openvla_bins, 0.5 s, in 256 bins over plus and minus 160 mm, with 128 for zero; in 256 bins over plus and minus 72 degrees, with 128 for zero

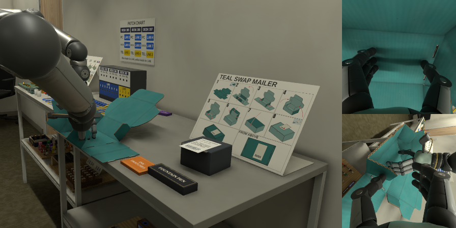R -311 29 1021, -30 19 94, -10 -98 16, 59, tips 0 -40 145, 23 37 146, 0 37 146, -23 38 147. L -354 71 1177, -3 97 23, -62 -20 76, 100, tips 0 60 145, 23 -57 146, 0 -58 146, -23 -58 147. Base. Camera 367, 4 -97 -22

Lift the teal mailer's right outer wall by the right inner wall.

172 165 62 130 130 129 119 128 128 128 128 128 128 128 128 128 128 128 128 128 128 128 128 128 128 171 128 128 128 128 128 128 128 128 128 128 128 128 128 128 128
